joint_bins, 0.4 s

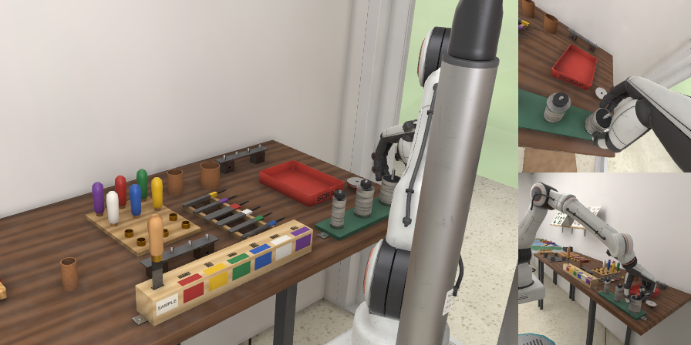R joints 63 28 91 32 49 -90, 467 -528 878, 3 0 -100, 97 -25 3, 61, tips 21 25 177, 34 108 178, 9 108 178, -14 57 94, -30 55 84. Torso joints 419. Base. Camera -352 689 1512, 68 -62 -40, -66 -75 4

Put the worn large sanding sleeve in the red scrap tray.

128 128 128 128 128 128 86 128 134 128 128 121 128 128 121 128 128 128 128 128 128 128 128 128 128 128
